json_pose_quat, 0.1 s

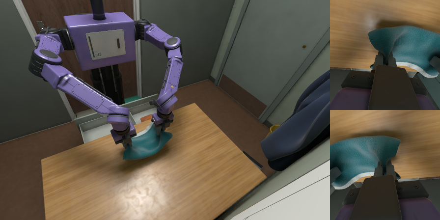R 622 -95 926, 1 9 -100, -1 -100 -9, 13. L 622 79 925, 0 -9 -100, -1 -100 9, 15. Base. Camera 1044 -201 1597, -57 40 -71, 50 86 8
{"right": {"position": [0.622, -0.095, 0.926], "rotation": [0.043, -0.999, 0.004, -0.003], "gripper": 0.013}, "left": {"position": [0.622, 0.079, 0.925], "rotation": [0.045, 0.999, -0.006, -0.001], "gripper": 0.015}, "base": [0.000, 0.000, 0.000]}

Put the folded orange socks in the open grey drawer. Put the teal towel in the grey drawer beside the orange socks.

{"right": {"position": [0.598, -0.105, 0.925], "rotation": [0.043, -0.999, 0.005, 0.004], "gripper": 0.007}, "left": {"position": [0.599, 0.070, 0.924], "rotation": [0.041, 0.999, -0.001, -0.005], "gripper": 0.008}}
